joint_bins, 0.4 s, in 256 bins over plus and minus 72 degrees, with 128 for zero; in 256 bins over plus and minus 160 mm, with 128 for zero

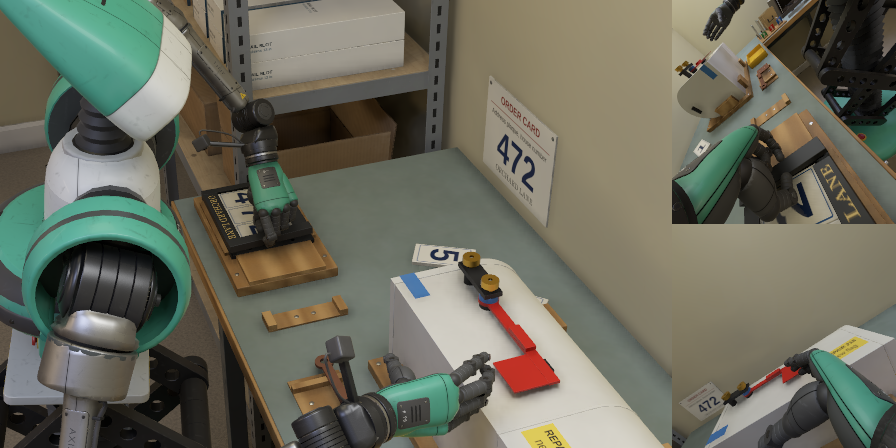R joints -16 28 32 132 87 -50 35, 435 -254 251, 33 90 -28, 94 -32 10, 96, tips 15 -12 123, 21 106 124, 4 106 125, -13 107 122, -28 104 102. L joints 5 117 -46 119 -21 37 66, 273 365 40, -2 1 -100, -21 98 1, 9, tips 18 -30 107, 18 -63 108, 6 -45 62, -10 -43 56, -22 -42 51. Torso joints 247. Base. Camera 154 -1290 1157, 12 83 -55, 99 -15 -1

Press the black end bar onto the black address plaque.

128 128 128 128 128 128 128 255 128 128 128 128 128 128 128 128 128 128 128 128 128 128 128 127 127 129 128 127 127 128 0 128 128 129 128 128 128 128 128 128 128 128 128 128 128 128 128 128 128 128
